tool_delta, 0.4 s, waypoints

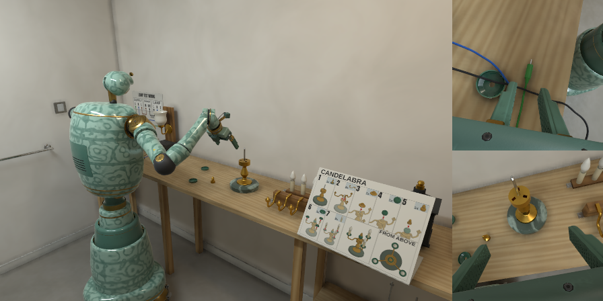R -2 420 1400, 39 77 50, 78 1 -62, 110. L -693 639 2013, 48 81 -32, -57 2 -82, 31. Base. Camera 726, 0 31 95, 100 1 0

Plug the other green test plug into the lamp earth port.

R500500500 L499505591498500502500 B500500500
